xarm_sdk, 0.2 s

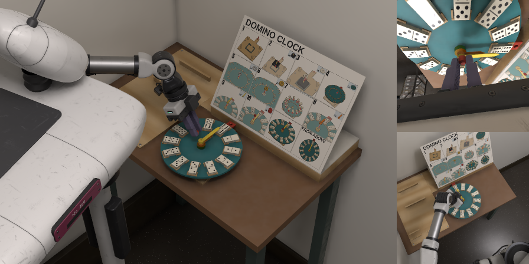R 655 -67 85, -1 -44 -90, 100 -3 0, 13. Base. Camera -527 -735 1422, 62 35 -70, 47 -88 -2
arm.set_servo_cartesian([654.8, -67.2, 84.8, 179.8, 26.0, 88.4])
arm.set_gripper_position(99)
base.move(0.0, 0.0, 0.0)

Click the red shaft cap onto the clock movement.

arm.set_servo_cartesian([652.3, -73.3, 83.0, 179.9, 26.1, 88.4])
arm.set_gripper_position(0)
base.move(-0.1, -0.1, 0.0)
